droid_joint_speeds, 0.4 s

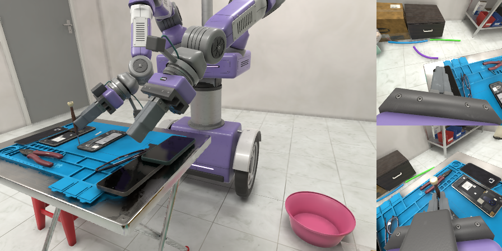R joints -21 81 -14 74 75 -48 -39, 660 -103 77, 70 -48 -53, -57 -82 0, 7. L joints 26 77 38 56 124 -15 -12, 753 169 121, 70 -31 -64, -40 -92 0, 0. Torso joints 11. Camera 1045 421 272, -84 -42 -35, -44 90 -4

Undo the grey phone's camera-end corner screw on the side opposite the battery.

[0.02, -0.16, -0.13, 0.40, -0.81, 0.24, 0.48, 1.00, 0.00, 0.00, 0.00, 0.00, 0.00, 0.00, 0.00, 1.00, 0.000]
